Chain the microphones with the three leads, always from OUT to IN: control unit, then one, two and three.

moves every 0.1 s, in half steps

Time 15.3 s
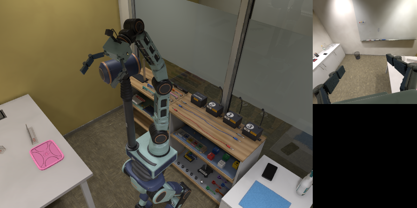C539 R442628447449542425415491552138e506680510

R591378606465530532500e600512533
R597392600468528532500e596518524
R600410588471524527500e585520519
R590428574473520523500e572520513
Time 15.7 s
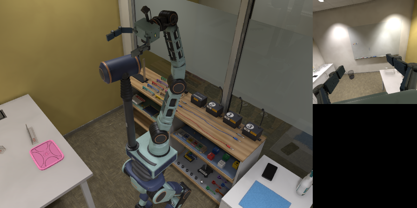C539 R463605468429512431430489570138e525683516

R577446558480514520500e558520509
R559464542486510515500
R534480524492506509500
R513492509
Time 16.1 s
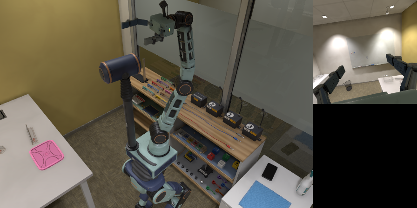C539 R474598476424498435436489576138e535687517

hold
R496500500
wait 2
R500500500
R499500502
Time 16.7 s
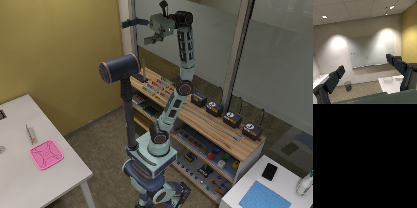C539 R473598476424498435436489576138e535687517

R488500511498504499500
R470500533498514499500
R451502559498524499500
R437506588497532501500
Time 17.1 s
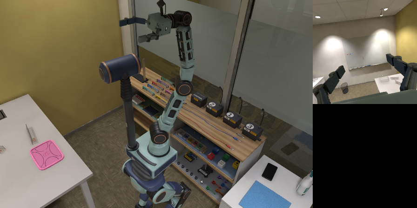C539 R467598483418498443443490582138e535687516

R430510621497542501500e512504474
R437514654496550500500e508502465
R452520683494558498500e509502463
R481528711493562500500e511504460
